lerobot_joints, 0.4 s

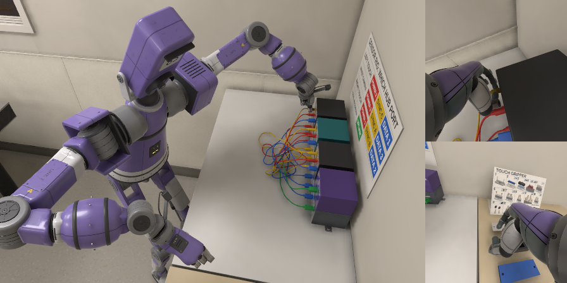R joints 131 75 -117 132 -120 44 -107, 446 -180 193, 2 34 -94, 100 6 5, 12, tips 17 28 107, 17 66 108, 7 43 74, -10 40 66. L joints 0 114 -28 84 -93 52 -42, 314 688 109, 26 4 -96, 61 -78 14, 0, tips 15 -36 106, 21 -56 108, 7 -45 63, -10 -43 56. Torso joints 471. Base. Camera 780 -465 1041, -50 52 -69, 74 67 -3
{"right_j1.pos": 131.3, "right_j2.pos": 74.5, "right_j3.pos": -117.4, "right_j4.pos": 131.8, "right_j5.pos": -120.2, "right_j6.pos": 44.5, "right_j7.pos": -106.9, "right_grip.pos": 12, "right_thumb_x.pos": 17.0, "right_thumb_y.pos": 28.1, "right_thumb_z.pos": 106.6, "right_index_x.pos": 17.3, "right_index_y.pos": 66.2, "right_index_z.pos": 108.2, "right_middle_x.pos": 6.6, "right_middle_y.pos": 43.1, "right_middle_z.pos": 73.7, "right_ring_x.pos": -10.0, "right_ring_y.pos": 39.9, "right_ring_z.pos": 66.0, "left_j1.pos": -0.3, "left_j2.pos": 114.4, "left_j3.pos": -27.9, "left_j4.pos": 84.2, "left_j5.pos": -93.0, "left_j6.pos": 52.3, "left_j7.pos": -42.2, "left_grip.pos": 0, "left_thumb_x.pos": 15.4, "left_thumb_y.pos": -36.3, "left_thumb_z.pos": 106.1, "left_index_x.pos": 21.3, "left_index_y.pos": -56.0, "left_index_z.pos": 108.1, "left_middle_x.pos": 6.8, "left_middle_y.pos": -45.0, "left_middle_z.pos": 62.7, "left_ring_x.pos": -10.4, "left_ring_y.pos": -42.6, "left_ring_z.pos": 56.3, "t1.pos": 470.9, "forward.pos": 0.0, "left.pos": 0.0, "turn_left.pos": 0.0}

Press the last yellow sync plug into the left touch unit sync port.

{"right_j1.pos": 131.3, "right_j2.pos": 74.6, "right_j3.pos": -117.4, "right_j4.pos": 131.8, "right_j5.pos": -120.2, "right_j6.pos": 44.5, "right_j7.pos": -106.9, "right_grip.pos": 13, "right_thumb_x.pos": 17.0, "right_thumb_y.pos": 28.0, "right_thumb_z.pos": 106.6, "right_index_x.pos": 16.9, "right_index_y.pos": 66.3, "right_index_z.pos": 108.2, "right_middle_x.pos": 6.6, "right_middle_y.pos": 43.3, "right_middle_z.pos": 73.6, "right_ring_x.pos": -10.1, "right_ring_y.pos": 39.9, "right_ring_z.pos": 66.1, "left_j1.pos": 2.2, "left_j2.pos": 116.0, "left_j3.pos": -30.7, "left_j4.pos": 86.2, "left_j5.pos": -92.9, "left_j6.pos": 51.6, "left_j7.pos": -41.4, "left_grip.pos": 4, "left_thumb_x.pos": 14.7, "left_thumb_y.pos": -33.6, "left_thumb_z.pos": 106.0, "left_index_x.pos": 18.7, "left_index_y.pos": -58.7, "left_index_z.pos": 108.1, "left_middle_x.pos": 6.8, "left_middle_y.pos": -44.4, "left_middle_z.pos": 63.3, "left_ring_x.pos": -10.4, "left_ring_y.pos": -41.8, "left_ring_z.pos": 57.0, "t1.pos": 470.9, "forward.pos": 0.0, "left.pos": 0.0, "turn_left.pos": 0.0}
